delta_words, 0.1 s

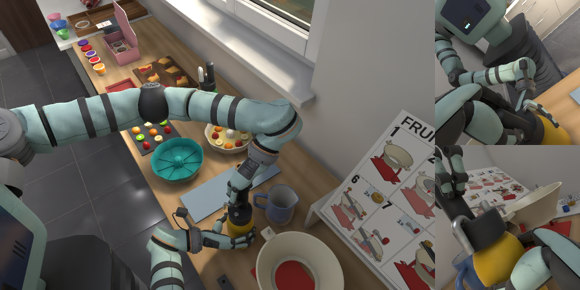R 11 698 325, 65 25 72, 74 0 -67, 60, tips 14 4 104, 17 76 105, 3 77 105. L 14 575 337, 0 100 0, 71 0 70, 21, tips 12 -22 105, 18 -55 106, 4 -56 105. Base. Camera 1594, -6 76 65, 100 7 0

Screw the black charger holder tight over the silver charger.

R right 0 tipaway 0 close 14t504541490i499471497m500485498 L up 1 ccw 1 open 1t501500500i500499500m500499500 B500500500
